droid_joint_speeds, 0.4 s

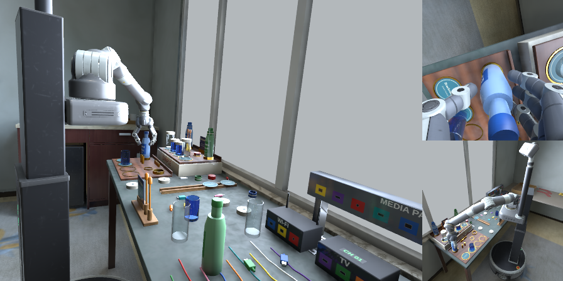R joints -68 72 -37 62 21 66 46, 531 526 130, 6 -3 -100, 83 -55 7, 62, tips 0 -40 176, 30 34 178, 0 46 179, -30 34 178. Torso joints 877. Base. Camera -201 -937 421, 66 73 -15, 75 -66 8

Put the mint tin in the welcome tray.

[-0.01, -0.03, 0.00, 0.02, -0.01, 0.01, -0.01, 0.58, 0.000, 0.000, 0.000, 0.000, 0.000, 0.000, 0.000, -0.017, -0.003, 0.000, -0.003, 0.000, 0.000, 0.000, 0.000, 0.000]
